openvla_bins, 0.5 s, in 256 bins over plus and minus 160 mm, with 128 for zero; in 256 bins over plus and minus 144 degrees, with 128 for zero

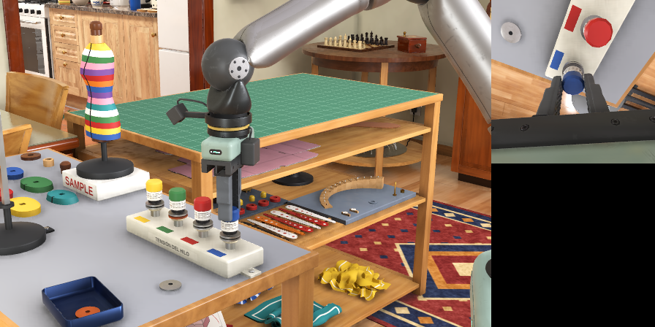R -25 70 1059, 0 96 29, 31 -27 91, 28. Base. Camera 465, 0 -96 -29

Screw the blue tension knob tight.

128 128 127 128 178 143 0 128 128 128
